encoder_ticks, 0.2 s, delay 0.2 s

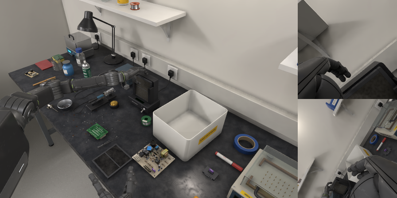R joints 39 38 -21 120 -80 53 -96, 450 -41 384, -35 93 13, 88 37 -31, 81, tips 13 -10 103, 18 89 104, 3 90 105, -11 90 102, -24 88 86. L joints -19 65 26 92 5 -37 67, 495 679 197, 52 40 -75, -54 -53 -66, 56, tips 13 -5 105, 20 -73 106, 5 -74 105, -8 -34 55, -18 -33 50. Torso joints 789. Camera 550 -330 858, -2 78 -63, 100 1 -1
2495,2476,1812,3412,1133,2651,952,81,13,-10,103,18,89,104,3,90,105,-11,90,102,-24,88,86,1835,2790,2343,3096,2108,1630,2807,56,13,-5,105,20,-73,106,5,-74,105,-8,-34,55,-18,-33,50,789

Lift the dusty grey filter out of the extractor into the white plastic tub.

2495,2475,1812,3412,1133,2651,952,81,13,-10,103,18,89,104,3,90,105,-11,90,102,-24,88,86,1919,2843,2232,3015,2156,1647,2819,56,13,-6,104,20,-74,105,5,-74,105,-8,-34,55,-18,-33,50,789
